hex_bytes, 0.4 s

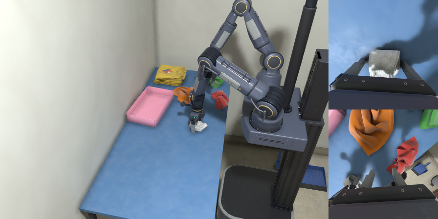R 255 1007 1570, 0 100 0, 83 0 56, 51. L 159 1146 1347, 0 100 0, 40 0 91, 106. Base. Camera 1159, -2 60 80, 100 3 0

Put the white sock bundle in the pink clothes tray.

80080080080080080089C7FA8047FB8037F9800296800800800
